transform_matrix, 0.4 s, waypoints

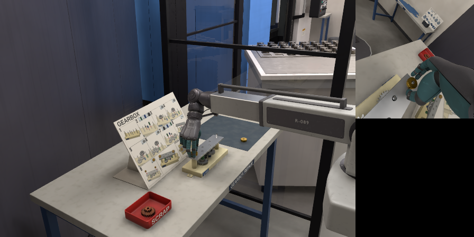R 685 -36 100, 0 0 -100, -25 97 0, 37, tips 15 22 122, 24 74 123, 7 74 123, -8 31 78, -18 32 70. Base. Camera 22 999 778, 54 -75 -39, -82 -57 -3
matrix: -0.969 -0.249 0.005 0.685 -0.249 0.969 0.002 -0.036 -0.005 0.001 -1.000 0.100; gripper: 0.037; thumb: 0.015 0.022 0.122; index: 0.024 0.074 0.123; middle: 0.007 0.074 0.123; ring: -0.008 0.031 0.078; little: -0.018 0.032 0.070
base: 0.000 0.000 0.000

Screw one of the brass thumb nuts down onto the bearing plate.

matrix: -0.970 -0.245 0.003 0.685 -0.245 0.970 0.001 -0.037 -0.003 0.001 -1.000 0.101; gripper: 0.032; thumb: 0.015 0.025 0.122; index: 0.024 0.069 0.123; middle: 0.007 0.070 0.123; ring: -0.008 0.031 0.077; little: -0.018 0.033 0.071
